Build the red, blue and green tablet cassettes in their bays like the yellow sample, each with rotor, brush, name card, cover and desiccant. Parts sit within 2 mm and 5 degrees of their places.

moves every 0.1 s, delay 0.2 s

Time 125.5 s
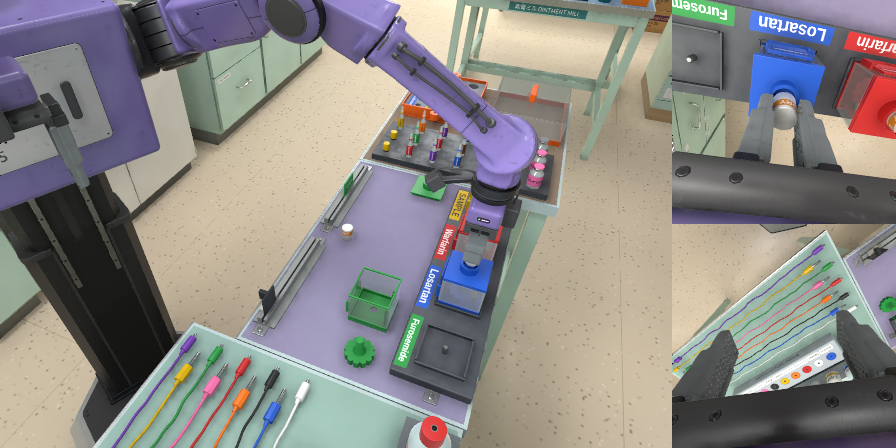C542 R422577341500600500576500565094e343520313 L559644386499600501540500592022e490547407

L500509500
L500511500
L500513501
L500516501
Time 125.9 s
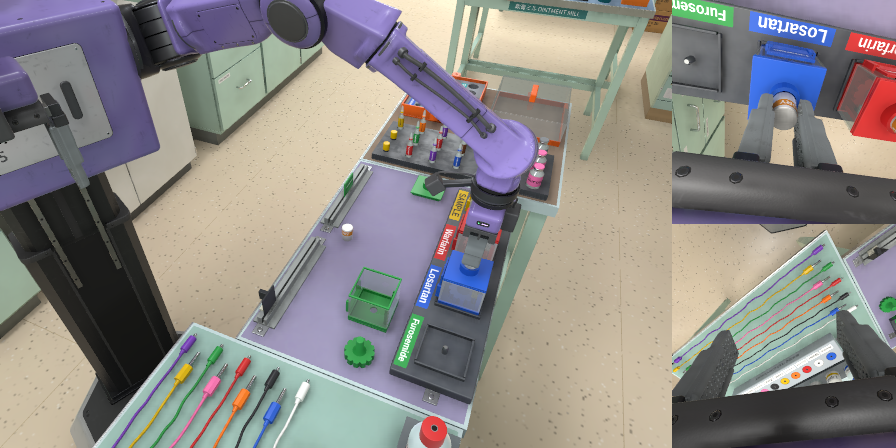C542 R422577341500600500576500565094e343520313 L559646386499600501540500592022e490549407

L500518501
L500518501
L500516501
L500512501
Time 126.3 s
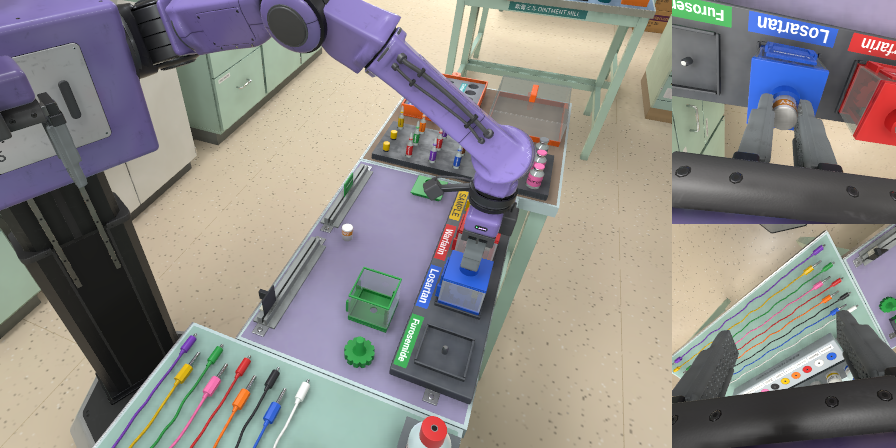C542 R421577341500600500576500565094e343520313 L559648386499600501540500592022e491551407

L500508501
L500504501
L500501501
L500500501
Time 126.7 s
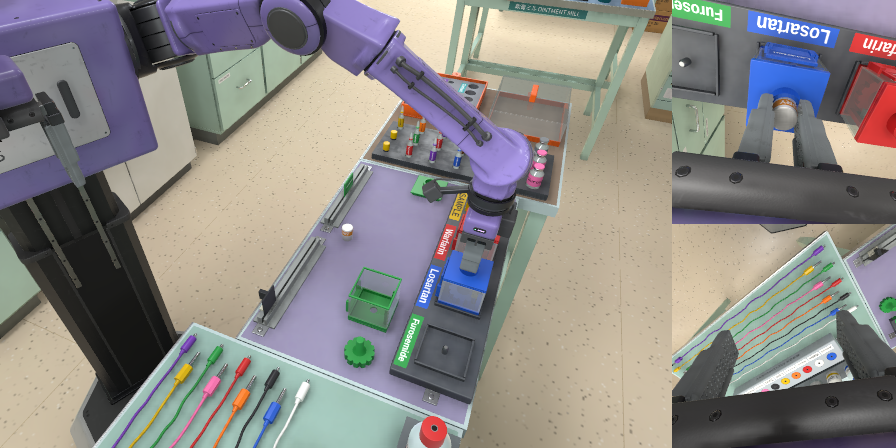C542 R421577341500600500576500565094e343520313 L559648386499600500540500592022e491551407

L500499501
hold
hold
hold
